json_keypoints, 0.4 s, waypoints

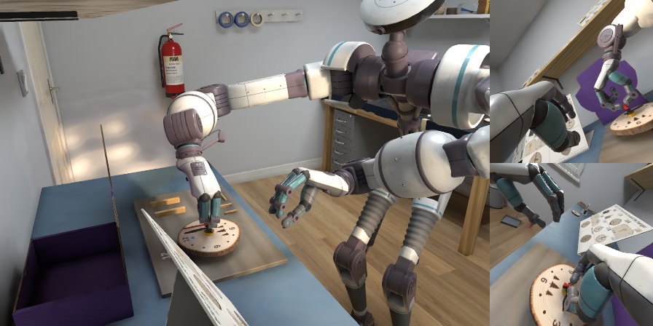R 794 -126 75, 1 0 -100, 41 91 1, 0, tips 24 43 133, 27 70 135, 9 55 79. L 702 37 126, 81 -10 -58, -57 8 -82, 31, tips 21 -32 153, 30 -83 155, 6 -84 154. Base. Camera 1281 524 551, -64 -67 -37, -72 70 -2
{"right": {"points": [793.4, -125.9, 194.6, 790.4, -134.8, 74.6, 798.6, -116.6, 74.7], "thumb": [24.1, 42.7, 133.2], "index": [27.1, 70.0, 135.4], "middle": [9.0, 54.7, 79.2]}, "left": {"points": [604.2, 48.7, 195.6, 687.1, 39.0, 105.7, 716.0, 34.8, 147.1], "thumb": [21.1, -32.3, 153.5], "index": [29.8, -83.0, 154.6], "middle": [5.9, -83.8, 154.1]}, "base": [0.0, 0.0, 0.000]}

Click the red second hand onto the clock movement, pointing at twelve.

{"right": {"points": [794.5, -126.1, 195.6, 791.3, -135.1, 75.6, 799.6, -116.6, 75.6], "thumb": [25.2, 48.7, 130.9], "index": [28.1, 64.1, 132.5], "middle": [9.0, 54.8, 79.1]}, "left": {"points": [604.7, 48.9, 195.3, 687.4, 39.2, 105.3, 716.5, 35.0, 146.9], "thumb": [20.9, -32.3, 153.5], "index": [29.8, -83.4, 154.1], "middle": [5.9, -83.8, 154.7]}}
